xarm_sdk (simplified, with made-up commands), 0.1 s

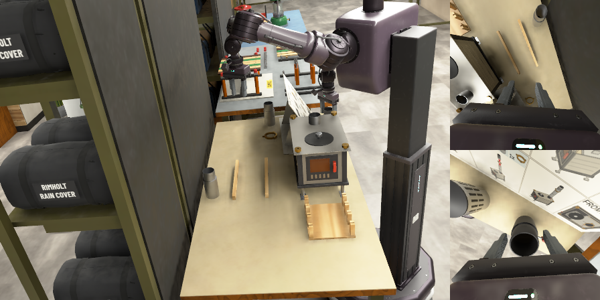R 471 -276 74, 0 0 -100, 98 -17 0, 76. L 490 302 394, 0 0 -100, 97 26 0, 44. Base. Camera -808 1394 1061, 70 -53 -48, -65 -75 -14
right.set_servo_cartesian([470.6, -275.8, 74.1, -179.8, 0.1, 80.0])
right.set_gripper_position(587)
left.set_servo_cartesian([490.3, 301.6, 394.4, -179.7, 0.0, 105.1])
left.set_gripper_position(338)
base.move(0.0, 0.0, 0.0)

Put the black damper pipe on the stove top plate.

right.set_servo_cartesian([470.5, -276.3, 73.3, -179.8, 0.1, 80.0])
right.set_gripper_position(277)
base.move(0.0, -0.1, 0.0)
